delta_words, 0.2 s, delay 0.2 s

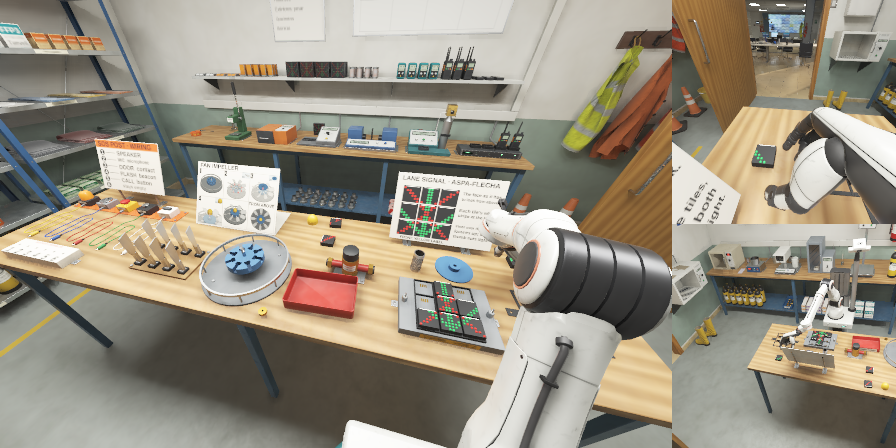R 644 577 582, 24 84 49, 91 -2 -41, 47, tips 22 20 177, 21 114 178, 9 62 105, -14 57 93, -30 56 85. Base. Camera 656, 0 59 81, 100 0 0

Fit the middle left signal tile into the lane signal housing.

R right 60 down 19 away 33 tipaway 2 ccw 10 tipright 1 open 1t500500500i500500500m500500500r500500500l500500500 B500500500
